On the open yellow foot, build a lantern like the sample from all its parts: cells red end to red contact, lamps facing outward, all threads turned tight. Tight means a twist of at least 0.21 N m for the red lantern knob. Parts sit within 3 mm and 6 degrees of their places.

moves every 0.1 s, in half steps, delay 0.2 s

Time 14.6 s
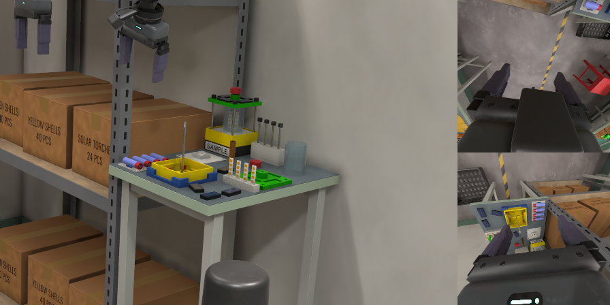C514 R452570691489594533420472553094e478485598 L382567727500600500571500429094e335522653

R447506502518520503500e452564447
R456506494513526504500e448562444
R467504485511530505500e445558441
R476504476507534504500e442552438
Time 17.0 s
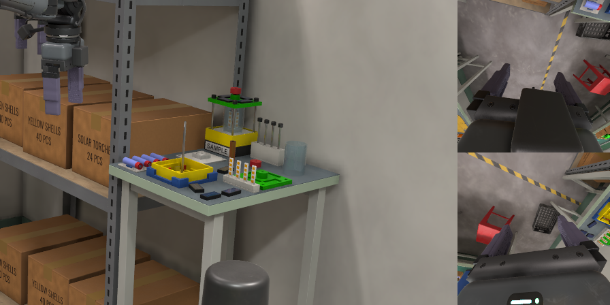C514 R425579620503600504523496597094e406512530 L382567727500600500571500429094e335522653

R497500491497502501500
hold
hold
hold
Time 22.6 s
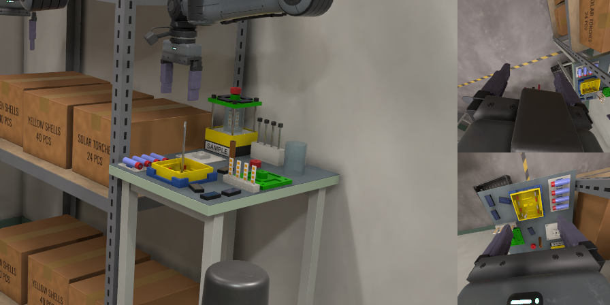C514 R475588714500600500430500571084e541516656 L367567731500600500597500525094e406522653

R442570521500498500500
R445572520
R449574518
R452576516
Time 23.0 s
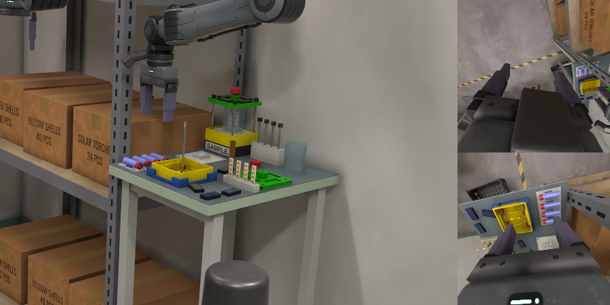C514 R461604719500600499430501571078e526521664 L367567731500600500597500525094e406522653

R460574515
R474562510
R487546504
R496524500
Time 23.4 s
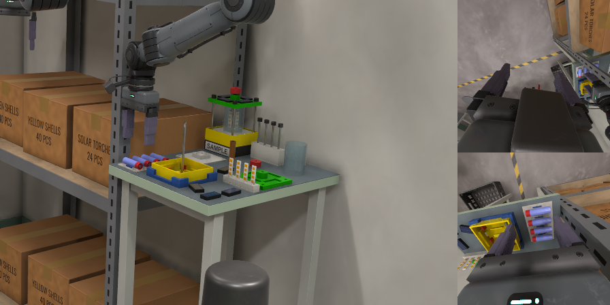C514 R451621723500600499430501571078e511523672 L367567731500600500597500525094e406522653

hold
hold
R501516502501498502500
R499530503e492500520
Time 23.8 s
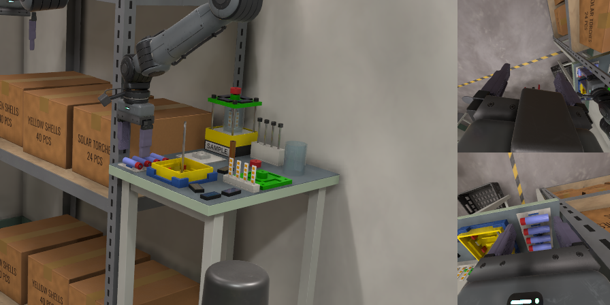C514 R449627724500600500430500571078e506522675 L367567731500600500597500525094e406522653

R498530501500498500500
R501524502
R502512499
hold
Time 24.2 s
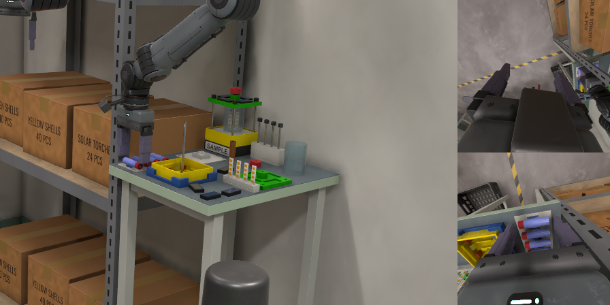C514 R449632724500600500429500570078e504522679 L367567731500600500597500525094e406522653

hold
R500500500500500500477
hold
hold
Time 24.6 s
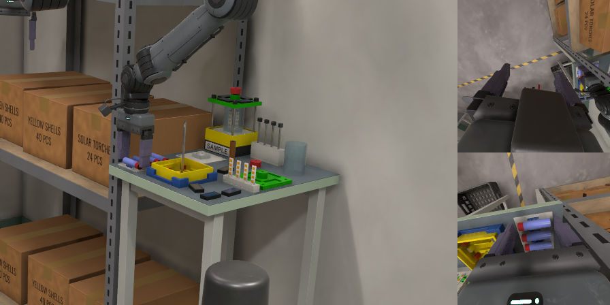C514 R449634724500600500429500570078e504522679 L367567731500600500597500525094e406522653

hold
hold
hold
hold
hold
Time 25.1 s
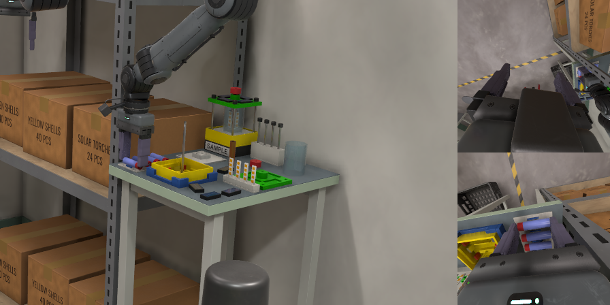C514 R449634724500600500429500570064e504522679 L367567731500600500597500525094e406522653

R502468499
R504434500501500502500
R518414500499500503500
R531404500498500505500
R547404500498500505500
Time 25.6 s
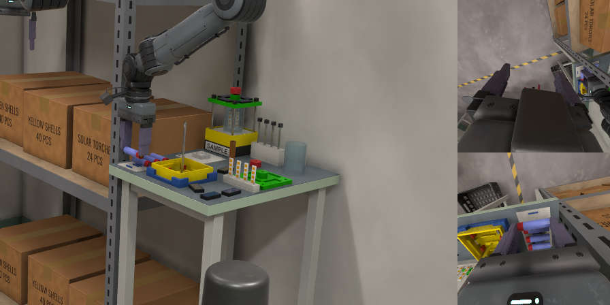C514 R450624724499600500428499570064e508523675 L367567731500600500597500525094e406522653

R561412497498500505500
R575426495497502508500
R588444493496502511500
R595476490496500511500
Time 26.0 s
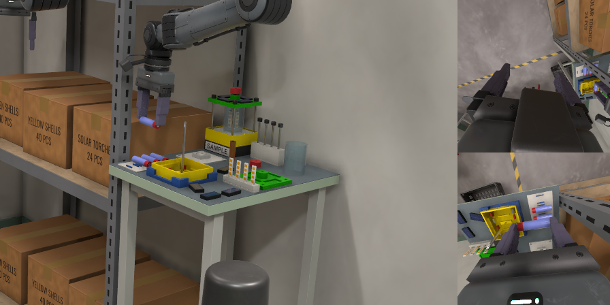C514 R461604724494600499429496570064e521521663 L367567731500600500597500525094e406522653

R597510484498500510500e464472426
R579548475498500510500e462482454
R554580470497500508500e473494484
R524596471498502505500
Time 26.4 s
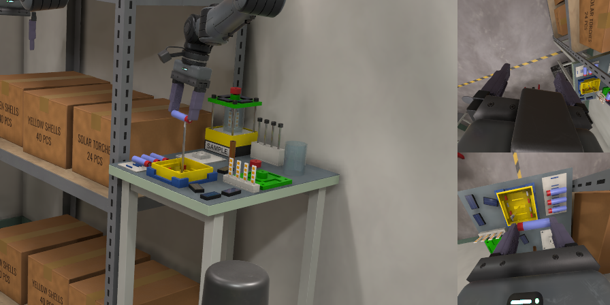C514 R481601721485599497430492571064e518516644 L367567731500600500597500525094e406522653

R505596473500502504500
R495580480
R493558486
R495528494500500500500
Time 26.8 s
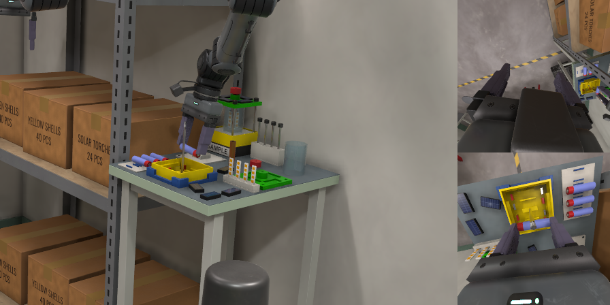C514 R486622714481598495431490571064e515516645 L367567731500600500597500525094e406522653

R498508496
hold
hold
hold
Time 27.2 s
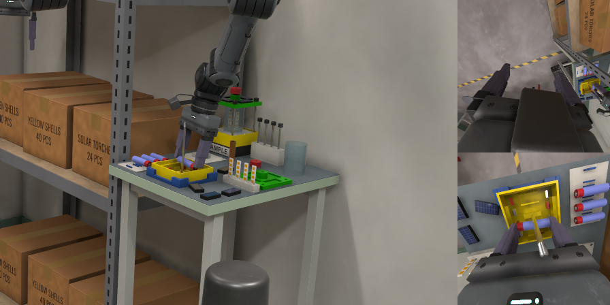C514 R485628713480598496431489571064e515517648 L367567731500600500597500525094e406522653

R498500501500498500500
R497504504500496500500
R497506504
R498508501
R501510497
R502508499
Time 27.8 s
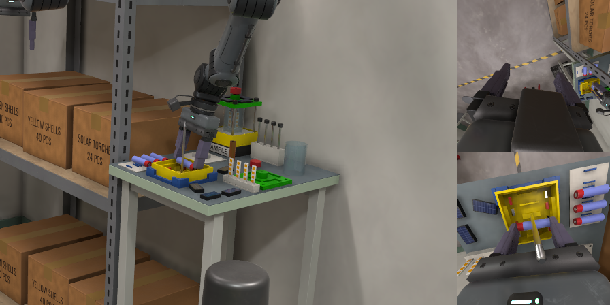C514 R484628713480598495429489570064e515518649 L367567731500600500597500525094e406522653

R502504499
R501502497
R503504496495500494500
R502506499490500489500
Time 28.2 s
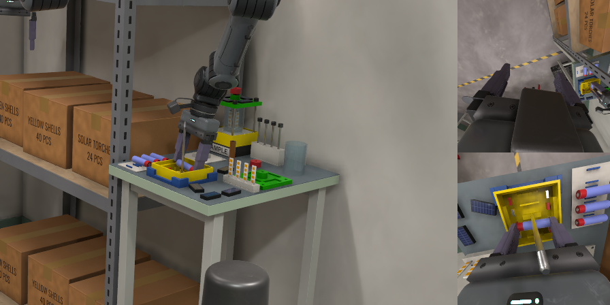C514 R484630713480598495429489570064e515518650 L367567731500600500597500525094e406522653

R501508502489500490500
R499508503492500493500
hold
hold
